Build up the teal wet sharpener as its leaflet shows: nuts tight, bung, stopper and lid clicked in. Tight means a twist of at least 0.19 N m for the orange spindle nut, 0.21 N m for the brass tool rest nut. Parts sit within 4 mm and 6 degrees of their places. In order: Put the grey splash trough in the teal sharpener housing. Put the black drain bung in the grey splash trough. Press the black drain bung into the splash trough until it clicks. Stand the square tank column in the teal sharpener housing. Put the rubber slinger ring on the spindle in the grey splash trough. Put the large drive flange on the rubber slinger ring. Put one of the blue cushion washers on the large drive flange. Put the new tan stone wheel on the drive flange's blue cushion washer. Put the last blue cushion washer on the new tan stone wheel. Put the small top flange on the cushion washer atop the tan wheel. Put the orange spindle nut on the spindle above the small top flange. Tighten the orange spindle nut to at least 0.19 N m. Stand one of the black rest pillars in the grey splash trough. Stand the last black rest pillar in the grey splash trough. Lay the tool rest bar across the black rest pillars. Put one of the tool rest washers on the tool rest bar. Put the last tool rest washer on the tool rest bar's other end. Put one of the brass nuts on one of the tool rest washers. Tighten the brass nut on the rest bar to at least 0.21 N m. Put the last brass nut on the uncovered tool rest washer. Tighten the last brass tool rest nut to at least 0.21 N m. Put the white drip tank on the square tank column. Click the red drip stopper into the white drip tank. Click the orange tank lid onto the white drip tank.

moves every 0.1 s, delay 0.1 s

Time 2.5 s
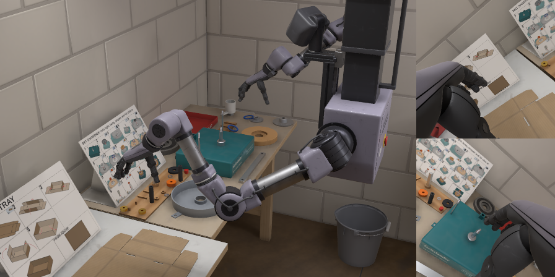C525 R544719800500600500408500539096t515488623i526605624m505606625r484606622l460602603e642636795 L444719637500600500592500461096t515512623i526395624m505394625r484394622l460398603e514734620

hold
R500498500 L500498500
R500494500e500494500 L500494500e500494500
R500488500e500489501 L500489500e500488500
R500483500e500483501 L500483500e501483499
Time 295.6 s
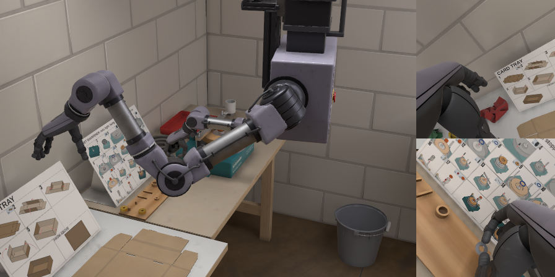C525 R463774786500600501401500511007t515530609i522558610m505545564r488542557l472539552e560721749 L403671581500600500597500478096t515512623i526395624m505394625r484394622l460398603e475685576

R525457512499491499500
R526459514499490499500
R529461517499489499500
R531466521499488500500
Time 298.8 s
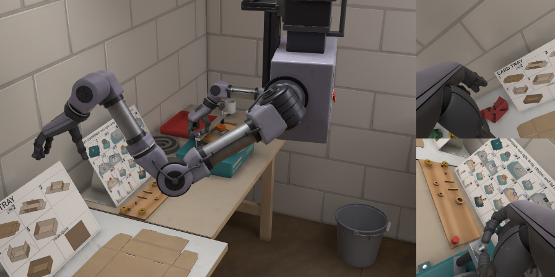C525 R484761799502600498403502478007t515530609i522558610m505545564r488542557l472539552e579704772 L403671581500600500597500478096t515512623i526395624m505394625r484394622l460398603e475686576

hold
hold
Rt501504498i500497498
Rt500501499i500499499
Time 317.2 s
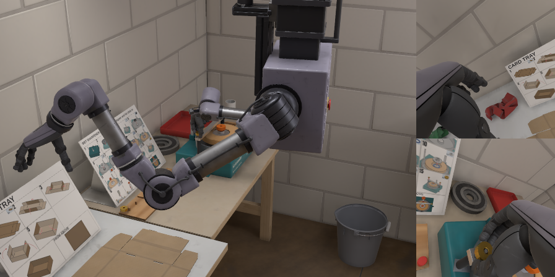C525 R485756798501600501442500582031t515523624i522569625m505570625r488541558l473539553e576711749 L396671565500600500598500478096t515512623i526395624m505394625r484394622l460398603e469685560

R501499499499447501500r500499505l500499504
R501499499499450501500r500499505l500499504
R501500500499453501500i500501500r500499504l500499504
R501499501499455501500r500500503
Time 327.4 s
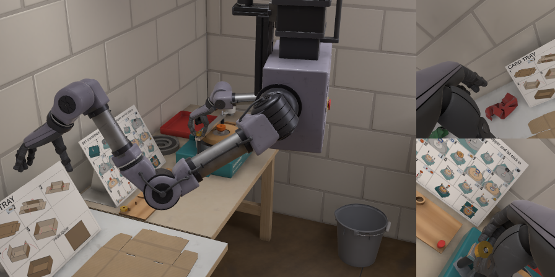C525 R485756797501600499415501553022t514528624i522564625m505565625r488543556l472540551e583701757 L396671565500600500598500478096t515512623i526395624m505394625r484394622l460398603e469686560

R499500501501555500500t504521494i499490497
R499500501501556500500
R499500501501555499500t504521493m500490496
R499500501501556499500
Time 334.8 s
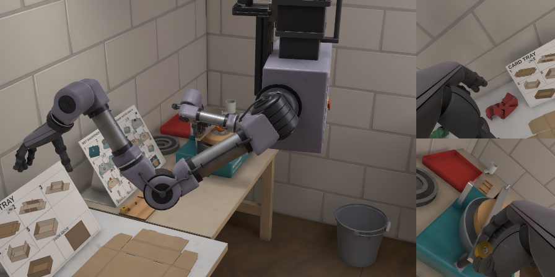C525 R485756798498600500555501584022t515528624i522564625m505565625r488543556l472540550e539716735 L396671565500600500598500478096t515512623i526395624m505394625r484394622l460398603e469686560

R500500500500549498500
R500500499500528498500
R500499499
Rt503520494
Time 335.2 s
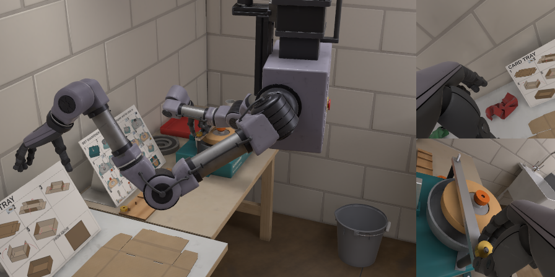C525 R485756798499600500591500542022t515528624i522564625m505565625r488543556l472540550e526709736 L396671565500600500598500478096t515512623i526395624m505394625r484394622l460398603e469686560

Rt502517495i499491497m500491497
Rt501511497i500494498m500494498
R500500500500496500500t500503500i500499500m500499500
R499500500500487500500t500499500i500501500m500501500
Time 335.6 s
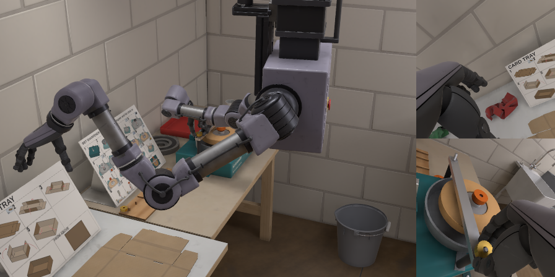C525 R485756798500600500590500543023t515528624i522565625m505565625r488543556l472540550e526709736 L396671565500600500598500478096t515512623i526395624m505394625r484394622l460398603e469685560

R499500500500469500500
R499501500500453500500t500499500m500501500
R500501499500447500500t500499500i500501500
R499500499500447501500t500496500i500503500m500503500
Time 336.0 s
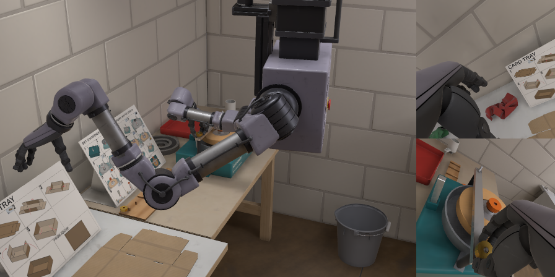C525 R485756798500600500557500582026t516526624i522566625m505567625r488543556l472540550e543718734 L396671565500600500598500478096t515512623i526395624m505394625r484394622l460398603e469685560

R499500499500447501500i500503500
R500500499500445501500t500498500m500502499
R500500499500446501500i500502500m500501500r500498503l500499503
R501499499500447501500r500497506l500499504
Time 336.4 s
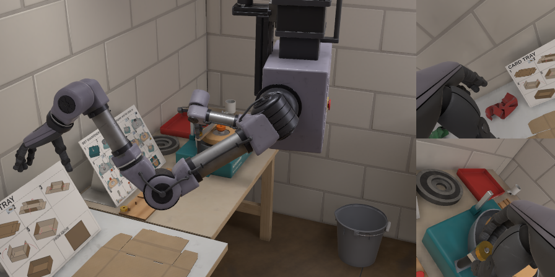C525 R485756798500600500482500598032t516523624i522569625m505570625r488543556l472540550e567717742 L396671565500600500598500478096t515512623i526395624m505394625r484394622l460398603e469685560

R500499499499446501500r500497507l500499504
R501500499499447501500r500498506l500499505
R501499500499448501500r500500505
R501499501499451501500r500500503l500499504
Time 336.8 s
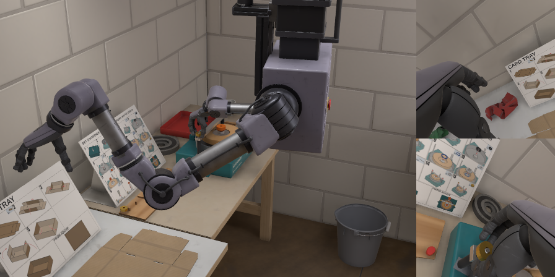C525 R485756797501600501412500548033t516523624i523571625m505571625r489540564l473539557e583701757 L396671565500600500598500478096t515512623i526395624m505394625r484394622l460398603e469685560

R501499502499454500500l500499502
R501499502499457500500
R501499502498457500500
R501499502498455500500
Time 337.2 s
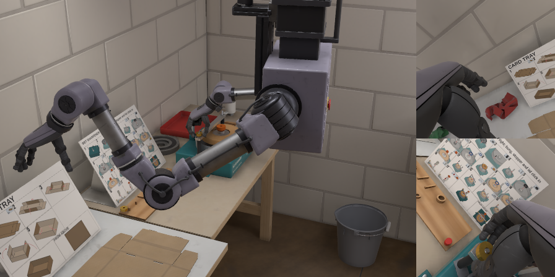C525 R485756797501600502400501493033t516523624i523571625m505570625r489540566l473538559e579692765 L396671565500600500598500478096t515512623i526395624m505394625r484394622l460398603e469685560

R500498501499452500500
R500499500499450500500
R500499500499448500500
R500499500498452499500
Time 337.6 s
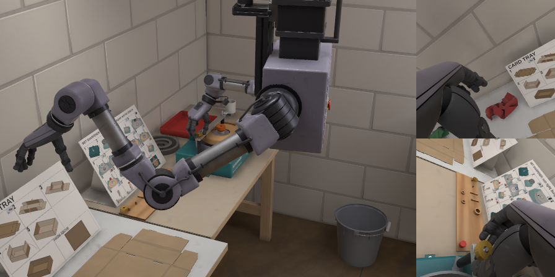C525 R486756798499600502430501429033t516523624i523571625m505570625r489540566l473538559e555696762 L396671565500600500598500478096t515512623i526395624m505394625r484394622l460398603e469686560

R500499499499457498500
R499499497499468498500
R499498497499485498500
hold
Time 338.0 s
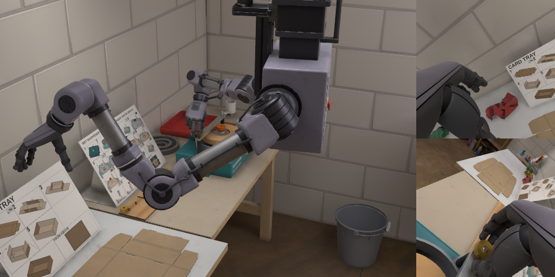C525 R485756798498600500476500403033t516523624i523571625m505570625r489540566l473538559e532690758 L396671565500600500598500478096t515512623i526395624m505394625r484394622l460398603e469686560

hold
hold
R500500499
Rt499502500i500498500m500498500
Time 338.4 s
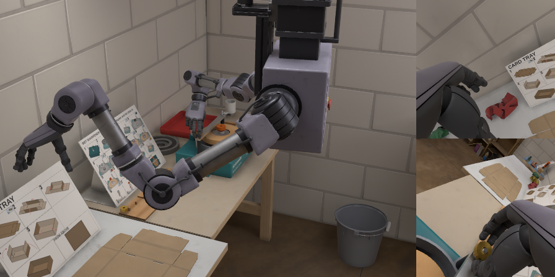C525 R486756797500600500477500403033t516523624i523571625m505570625r489540566l473538559e532690758 L396671565500600500598500478096t515512623i526395624m505394625r484394622l460398603e469686560

Rt499505500i500495500m500495500
hold
Rt500499500i500495500m500495500
Rt501505499i500499499m500499499
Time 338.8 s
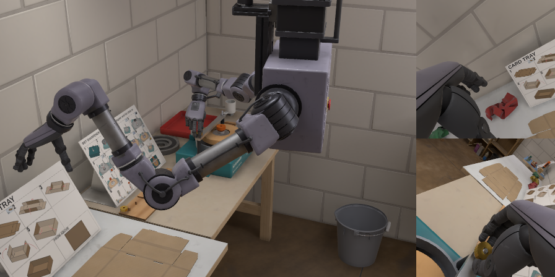C525 R486756797500600500477500403026t515525625i522566625m505566625r489540566l473538559e532690758 L396671565500600500598500478096t515512623i526395624m505394625r484394622l460398603e469686560

Rt502516496i500494498m500495497r500500498l500500498
Rt502526492i499491497m500491496r500500497
Rt502526491i499490497m500490496l500500497
R499500499500504500500t503528489i499488496m500488495r500500497
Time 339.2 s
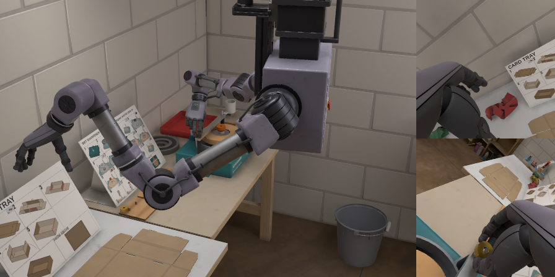C525 R486756798500600500477500403022t515527624i522564624m505565624r489540563l473538557e532690758 L396671565500600500598500478096t515512623i526395624m505394625r484394622l460398603e469686560

R499500500500519500500t503530488i499487496m500487495r500500497l500500498
R499500499500534501500t503532487i499486495m500486494l500500498
R499500499500544501500t503529489i499487496r500500497l500500498
R499500499500550501500t503527490i499488496m500487495l500501498
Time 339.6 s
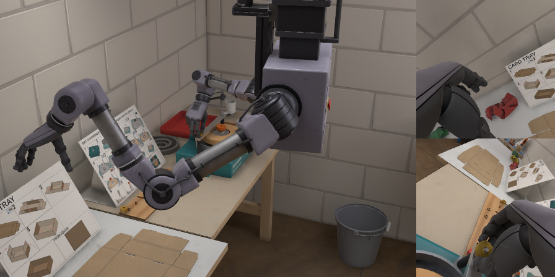C525 R486756798501600501438501421021t515528624i522564624m505565624r489540560l473538554e553696762 L396671565500600500598500478096t515512623i526395624m505394625r484394622l460398603e469685560

R498500499500551501500t503524492i499489497m500489496r500501497l500501498
R499500499500549501500t502522492i499490497m500490496l500501498
R498500500500547502500t502521493i499491497l500501498
R498500500500546502500t502519494i499492498m500491497r500501499
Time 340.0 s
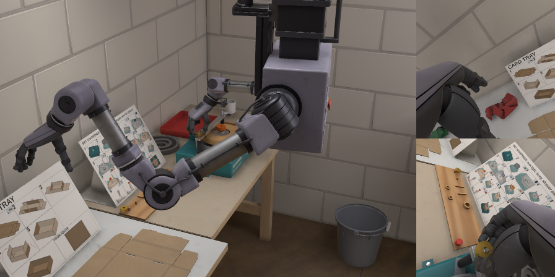C525 R485756797501600500401501490022t514528624i522564624m505565624r488541557l472539552e578692765 L396671565500600500598500478096t515512623i526395624m505394625r484394622l460398603e469685560

R498500499500544502500m500492497l500501499
R498500499500546501500r500501499
R498500500501548501500t503519494r500501499
R498500500501551501500
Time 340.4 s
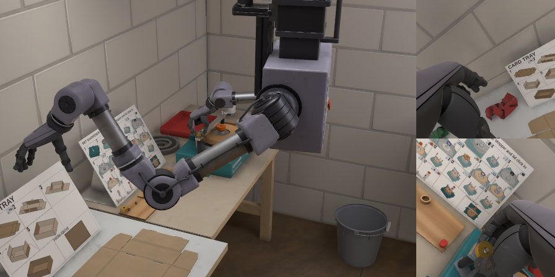C525 R485756797500600499411501546022t514528624i522564625m505566625r488542556l472540551e583700758 L396671565500600500598500478096t515512623i526395624m505394625r484394622l460398603e469686560

R498500501501554500500t504520494i499492497m500490496
R499500501501555500500i499491497
R499500501501556499500t504521493
R499500501500555499500t504522493i499490497m500489496
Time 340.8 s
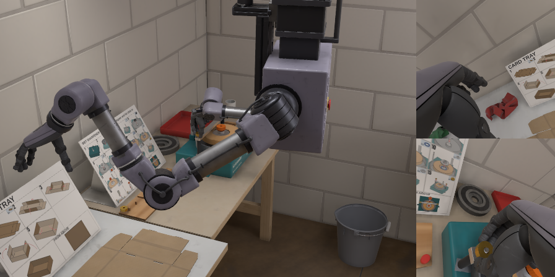C525 R485756798499600499481501598022t515528624i522564625m505566624r488543556l472540551e569716743 L396671565500600500598500478096t515512623i526395624m505394625r484394622l460398603e469686560

R499500501500556499500t503523492
R500500501501555499500i499489496
R500500500500555498500m500489496
R500500500500557498500
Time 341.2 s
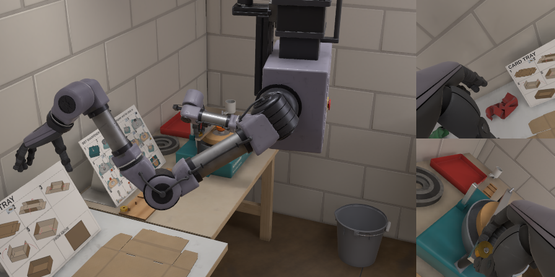C525 R485756798499600500550501587022t514528624i522564624m505566624r488543556l472540551e543718735 L396671565500600500598500478096t515512623i526395624m505394625r484394622l460398603e469686560

R501500500500556499500
R501499499500545499500
R500499499499524499500
hold
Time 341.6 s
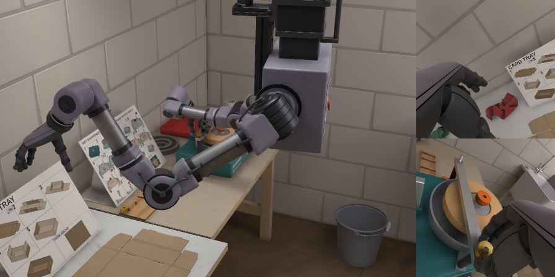C525 R485756798499600500591501542022t514528624i522564624m505566625r488543556l472540551e526709736 L396671565500600500598500478096t515512623i526395624m505394625r484394622l460398603e469686560

R500499499500501499500
hold
hold
R500500499499496500500t502513497i499494499m500493498
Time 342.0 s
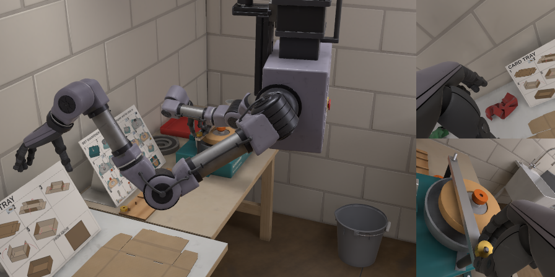C525 R485756798500600501591500542022t514528624i522564624m505566625r488543556l472540551e526708736 L396671565500600500598500478096t515512623i526395624m505394625r484394622l460398603e469686560

R500500499499489500500t500501500i500499500m500499500
R500500499500472500500t500499500i500501500m500501500
R499500499500455500500
R499500499500447500500t499499500m500501500
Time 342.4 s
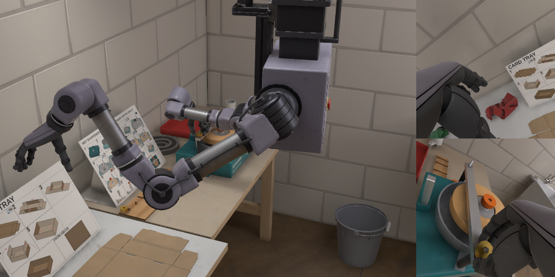C525 R485756798500600500568500573026t515526624i522567625m505567625r488543556l472540551e536715734 L396671565500600500598500478096t515512623i526395624m505394625r484394622l460398603e469685560

R499500499500447500500i500500499m500501500
R500500499500446501500t500497500i500502500m500503500
R500500499500446501500i500503500
R500500499500446501500i500502500
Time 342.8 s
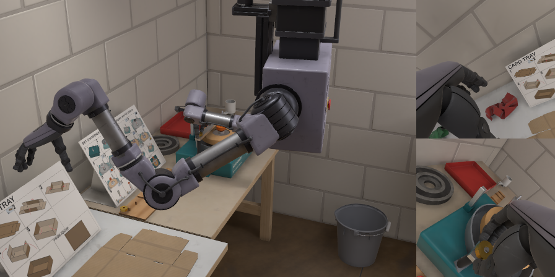C525 R485756798500600500496500600030t515524624i522568625m505570625r488543556l472540551e560719738 L396671565500600500598500478096t515512623i526395624m505394625r484394622l460398603e469685560

R500500499500446501500i500501500r500498504l500499503
R501500499500446501500i500501500r500499505l500499504
R501499500499446501500i500501501r500499505l500499504
R500499500499448501500r500499506l500499505
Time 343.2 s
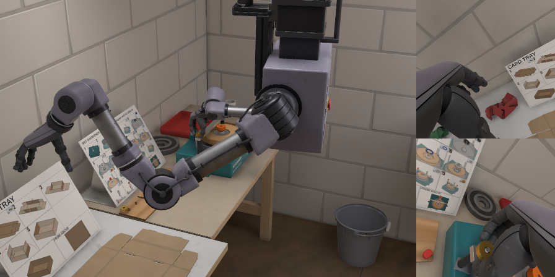C525 R485757797501600501419500559032t515523624i523570625m505571625r488541561l473539555e580707753 L396671565500600500598500478096t515512623i526395624m505394625r484394622l460398603e469685560

R500498501499450501500i500501500r500499505l500499504
R501499501499454500500i500501500r500499504l500499504
R501499502499456500500r500500502
R501499502499456501500
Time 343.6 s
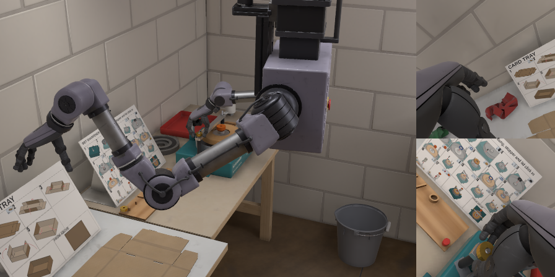C525 R485757797501600501400501496032t515523624i523571625m505571625r489540565l473538559e581693763 L396671565500600500598500478096t515512623i526395624m505394625r484394622l460398603e469685560

R501499502499455501500
R501498502499453500500
R500498501499450500500
R500499500499448500500
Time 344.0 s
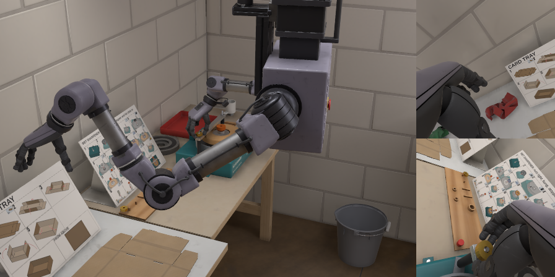C525 R486757798500600502421501439032t515523624i523571625m505571625r489540566l473538560e564695764 L396671565500600500598500478096t515512623i526395624m505394625r484394622l460398603e469686560

R500499500499451499500
R500499500499454499500
R499498498499465498500
R499498497499482498500
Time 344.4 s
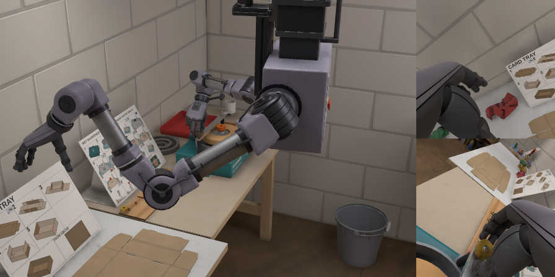C525 R485756798498600500475500403033t515523624i523571625m505571625r489540566l473538560e535691759 L396671565500600500598500478096t515512623i526395624m505394625r484394622l460398603e469686560

hold
hold
R500500499
R500500499t500502500i500497500m500497500
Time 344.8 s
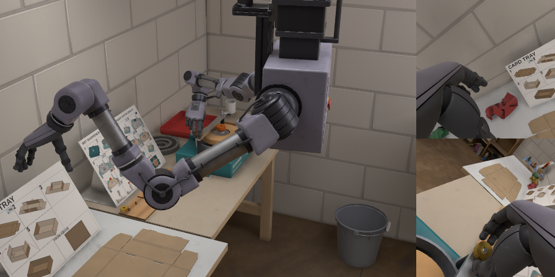C525 R486756797500600500477500403033t515523624i523571625m505571625r489540566l473538560e532690758 L396671565500600500598500478096t515512623i526395624m505394625r484394622l460398603e469686560

Rt500501500i500495500m500496500
Rt500499500m500496500
Ri500495500m500495500
Rt501503500i500499500m500499500
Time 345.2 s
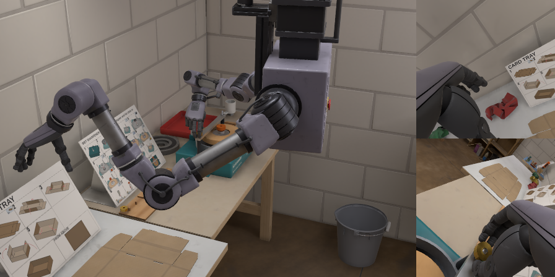C525 R486756797500600500477500403029t515522624i522566625m505566625r489540566l473538560e532690758 L396671565500600500598500478096t515512623i526395624m505394625r484394622l460398603e469686560

Rt502516497i500494498m500495498r500500498l500500498
Rt503529491i499488496m500489495r500500497
Rt504537485i499483494m500484493l500500497
R499500500500508500500r500500497
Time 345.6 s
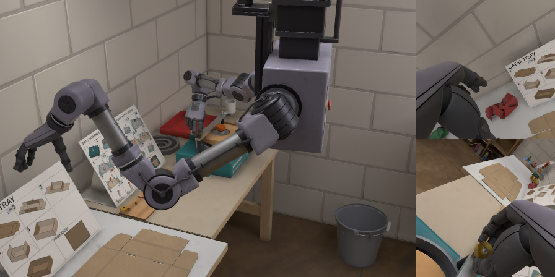C525 R486756798500600500477500403022t515527624i522563624m505564624r489540563l473538558e532690758 L396671565500600500598500478096t515512623i526395624m505394625r484394622l460398603e469686560

R499500500500524500500i499484494m500484493r500500497l500500498
R499500500501537500500t503532488i499485495m500485494l500500498
R499500500500545501500t502528490i499486496m500486495r500500497l500500498
R499500500500552501500t502524492i499488497m500488496l500500498
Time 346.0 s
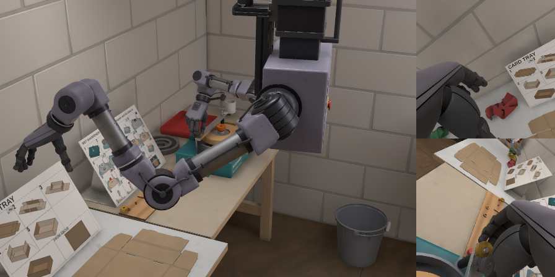C525 R486756797501600501435501424021t516528624i522563625m505564625r489540560l473538555e555696762 L396671565500600500598500478096t515512623i526395624m505394625r484394622l460398603e469685560

R499500500500552501500t501521493i499490497m500490496r500501497l500501498
R499500500500550501500t501517495i499491497m500491497l500501498
R499501500500546502500t501515496i499493498m500493497r500501498l500501498
R499501500500545502500t501514497r500501499l500501498
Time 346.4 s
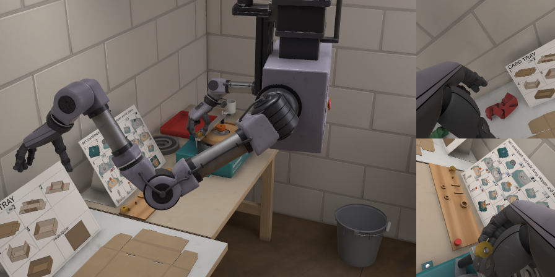C525 R485756797501600500401501486022t515527624i522563625m505565625r488541557l473539553e578692765 L396671565500600500598500478096t515512623i526395624m505394625r484394622l460398603e469685560

R499500500500545501500i500494498r500501499
R499500500500547501500t502516496i499493498m500491497r500502499l500501499
R499501500501550501500
R499501501501552500500i499492498
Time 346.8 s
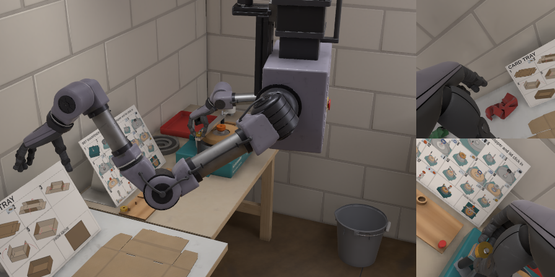C525 R485756797500600499414500551022t514527624i522564625m505565625r488543556l472540551e583701757 L396671565500600500598500478096t515512623i526395624m505394625r484394622l460398603e469686560

R499501501501555500500
R500501501501555500500
R500501501501556499500
R500501501500556499500
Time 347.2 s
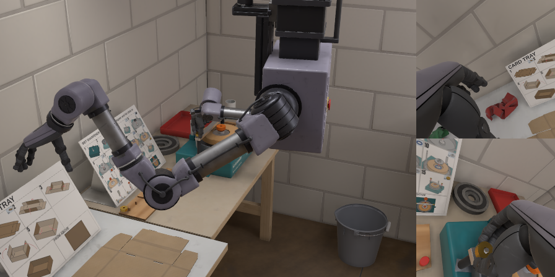C525 R485756798499600499476500597022t515527624i522564625m505565625r488543556l472540551e567717742 L396671565500600500598500478096t515512623i526395624m505394625r484394622l460398603e469686560

R500501500500557499500
R501501500500556498500
R501501500500555498500
R501501500500555498500
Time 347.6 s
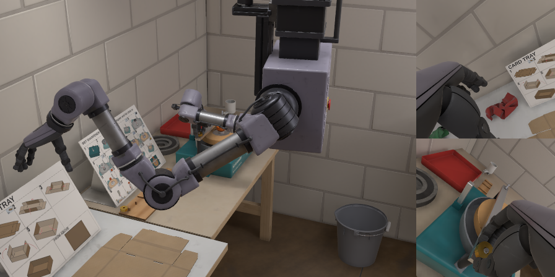C525 R485756798499600500554501584022t515527624i522564625m505565625r488543556l472540551e542717735 L396671565500600500598500478096t515512623i526395624m505394625r484394622l460398603e469686560

R501500499500556499500
R501500498500540499500
R500500498500518499500t502514496i499493498m500492497
hold
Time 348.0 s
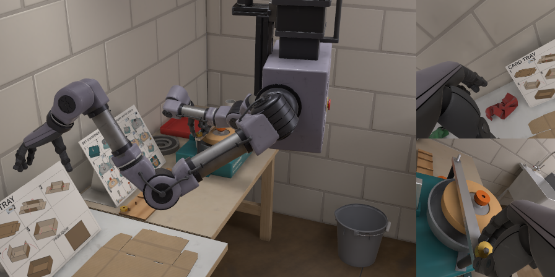C525 R485756799499600501591500542022t515527624i522564625m505565625r488543556l472540551e526709736 L396671565500600500598500478096t515512623i526395624m505394625r484394622l460398603e469686560

hold
R500500498499496499500t501513497i500493498
R500500498499489499500t500506499i500497499m500497499
R499501499499473500500t499500500i500499500m500501500
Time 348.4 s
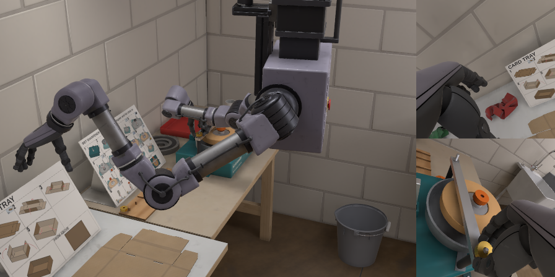C525 R485756798500600500588500548023t516527624i522564625m505565625r488543556l472540551e528710736 L396671565500600500598500478096t515512623i526395624m505394625r484394622l460398603e469686560

R499501499500456500500t499499500i500501500
R499501498500447500500
R500501498500445500500t500499500i500501500m500501500
R499500499500445501500t500498500i500501500m500501500
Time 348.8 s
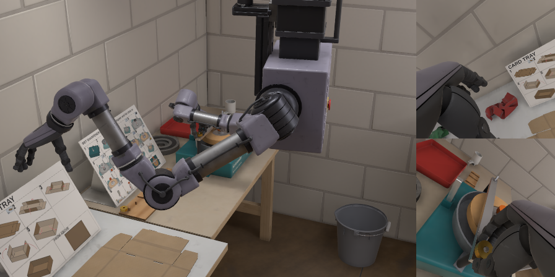C525 R485757798500600500536500593026t515526624i522567626m505567625r488543556l472540551e547719735 L396671565500600500598500478096t515512623i526395624m505394625r484394622l460398603e469685560

R499499499500445501500t500496500i500503500m500504500
R500499499500445500500
R501499499500445500500t500498500i500503500r500499501l500500501
R500500499500446501500i500502500r500498505l500499504
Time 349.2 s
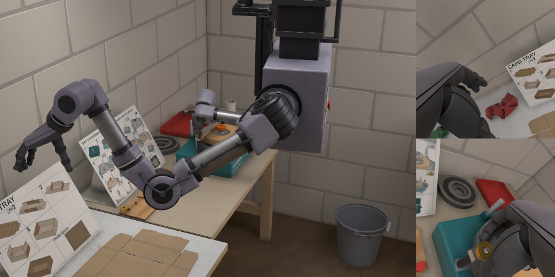C525 R485757797501600500457500590033t515522624i522569626m505571625r488543556l472540551e571715745 L396671565500600500598500478096t515512623i526395624m505394625r484394622l460398603e469685560

R501500499499447501500r500499505
R501499500499448501500r500499505l500499505
R501498501499450501500t500501500r500499505l500499504
R501499501499453501500r500499505l500499504
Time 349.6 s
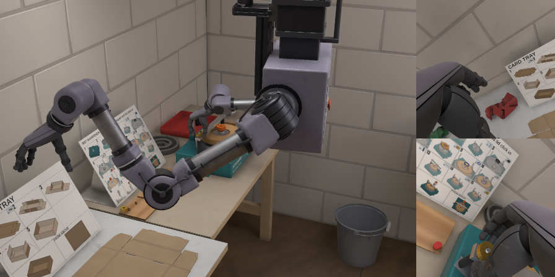C525 R485757797501600501407501536034t515522624i523571626m505571625r488541562l473538557e583698759 L396671565500600500598500478096t515512623i526395624m505394625r484394622l460398603e469685560

R501499502499455501500r500499504
R501499502499457500500
R501499502499455500500
R500499501499453500500
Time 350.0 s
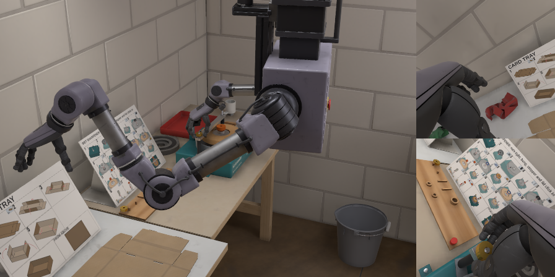C525 R486757797500600501407501463033t515523624i523571626m505571625r489540566l473538559e576693765 L396671565500600500598500478096t515512623i526395624m505394625r484394622l460398603e469686560

R500499501499450500500
R500499501499448500500
R500499500499450500500
R500499499499455499500
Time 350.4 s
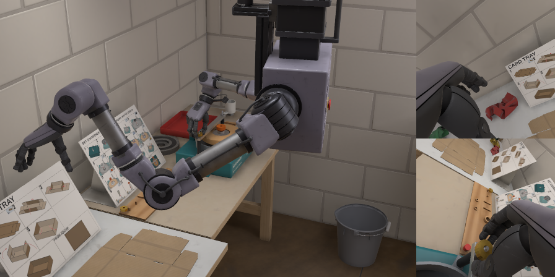C525 R486757798498600501447500415033t515523624i523571626m505571625r489540566l473538559e549695761 L396671565500600500598500478096t515512623i526395624m505394625r484394622l460398603e469686560

R500499498499465498500
R499499497499482498500
R501499498500494498500
hold
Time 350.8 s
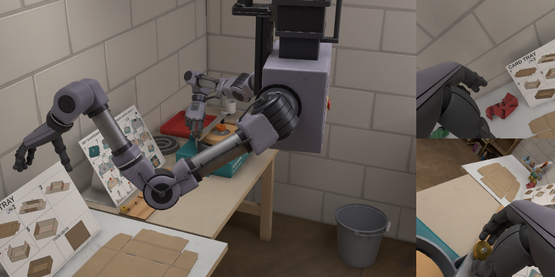C525 R486756798499600500477500403033t515523624i523571626m505571625r489540566l473538559e532690758 L396671565500600500598500478096t515512623i526395624m505394625r484394622l460398603e469686560

hold
hold
hold
Rt500501500i500497500m500498500
Rt500505500i499494500m500495500
